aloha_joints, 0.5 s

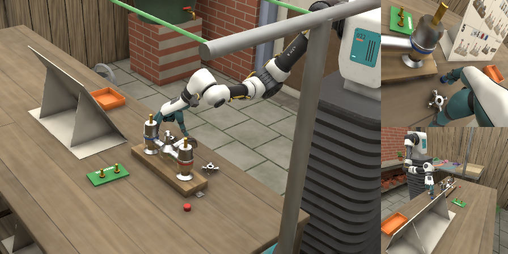R joints 8 29 98 0 -82 53, 456 -464 47, 0 0 -100, 63 -78 0, 91, tips 15 -6 124, 24 100 126, 6 99 125, -10 40 66, -22 39 59. Torso joints 400. Base. Camera 1471 617 949, -62 -60 -51, -71 71 2
[0.147, 0.512, 1.712, 0.005, -1.439, 0.925, 0.94, 0.015, -0.006, 0.124, 0.024, 0.100, 0.126, 0.006, 0.099, 0.125, -0.010, 0.040, 0.066, -0.022, 0.039, 0.059, 0.400, 0.000, 0.000, 0.000]

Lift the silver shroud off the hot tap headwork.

[0.269, 0.458, 1.956, 0.073, -1.696, 0.678, 0.68, 0.015, 0.005, 0.124, 0.024, 0.084, 0.126, 0.006, 0.083, 0.125, -0.010, 0.040, 0.066, -0.021, 0.039, 0.059, 0.400, 0.000, 0.000, 0.000]
